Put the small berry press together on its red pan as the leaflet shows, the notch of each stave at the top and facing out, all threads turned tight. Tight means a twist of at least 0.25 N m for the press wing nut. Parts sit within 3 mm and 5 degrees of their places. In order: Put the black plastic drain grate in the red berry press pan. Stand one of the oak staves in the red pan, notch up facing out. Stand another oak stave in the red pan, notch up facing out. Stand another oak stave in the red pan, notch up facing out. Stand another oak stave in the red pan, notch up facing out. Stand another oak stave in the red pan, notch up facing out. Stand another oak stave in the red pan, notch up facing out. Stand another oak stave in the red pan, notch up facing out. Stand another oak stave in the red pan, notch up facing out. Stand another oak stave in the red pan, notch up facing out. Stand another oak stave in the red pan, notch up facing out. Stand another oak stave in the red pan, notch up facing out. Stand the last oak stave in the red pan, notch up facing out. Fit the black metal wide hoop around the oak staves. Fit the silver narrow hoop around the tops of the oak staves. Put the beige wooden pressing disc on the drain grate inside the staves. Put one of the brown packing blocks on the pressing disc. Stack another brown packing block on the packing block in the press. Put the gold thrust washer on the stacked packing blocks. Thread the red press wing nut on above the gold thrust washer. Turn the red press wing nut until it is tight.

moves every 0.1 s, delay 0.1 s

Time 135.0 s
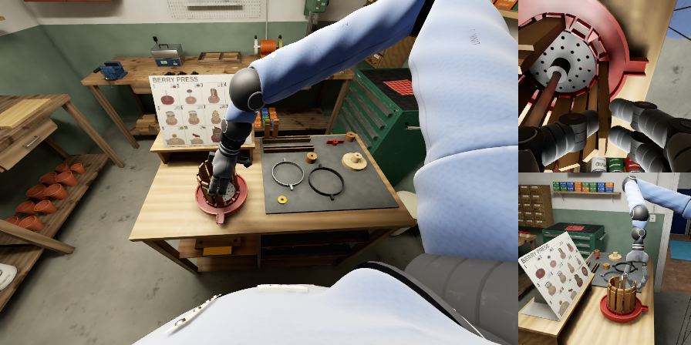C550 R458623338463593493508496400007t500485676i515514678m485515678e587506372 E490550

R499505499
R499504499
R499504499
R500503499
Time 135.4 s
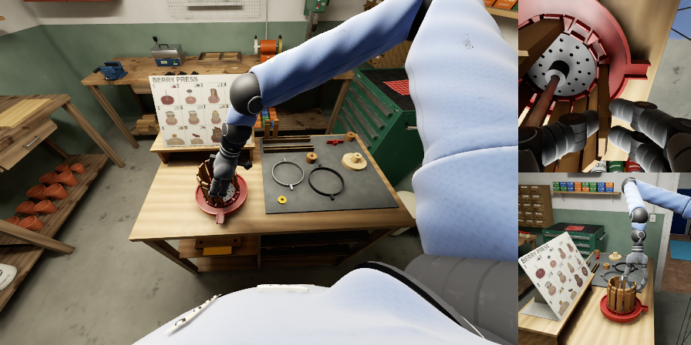C550 R458625338463593493508496400007t500485676i515514678m485515678e587508373 E490550

R499499499
R499499499
hold
hold
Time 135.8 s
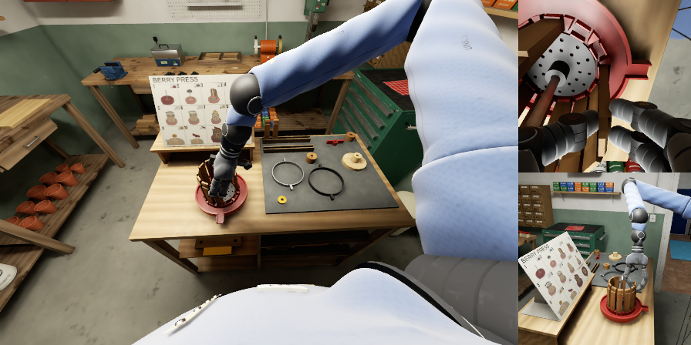C550 R458626338463593493508496400007t500485676i515514678m485515678e587508373 E490550

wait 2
Rt500509497i500493498m500493498
R500499498t500503499i500497499m500497499
Rt500499500i500501500m500501500
R499499499t500498500i500502500m500502500
Rt500497500i500503500m500503500
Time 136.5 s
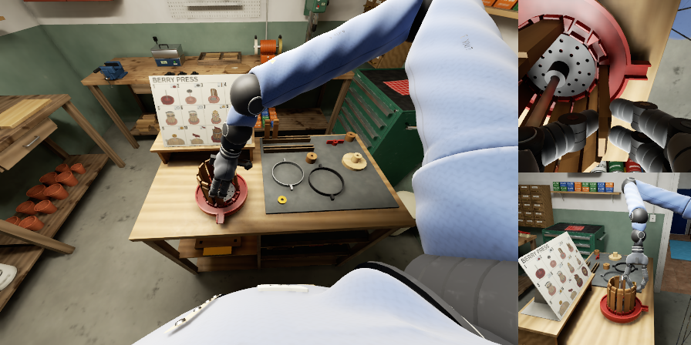C550 R458626338463593493508496400009t500484677i515515678m485516678e587508373 E490550

Rt500496500i500504500m500504500
Rt500495500i500506500m500505500
Rt500496500
hold
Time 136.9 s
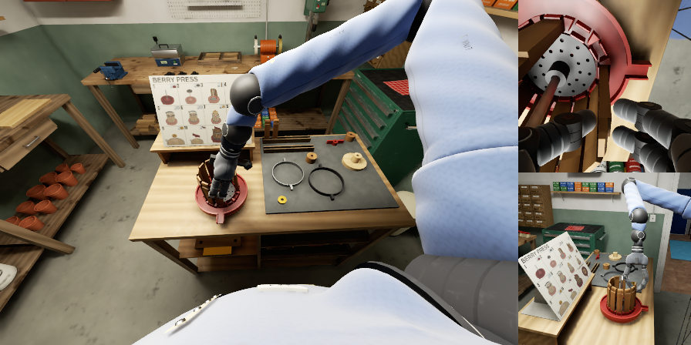C550 R458626338463593493508496400017t500479677i515519678m485520678e587508373 E490550

hold
Rt500499500
hold
R499497499
R499486498
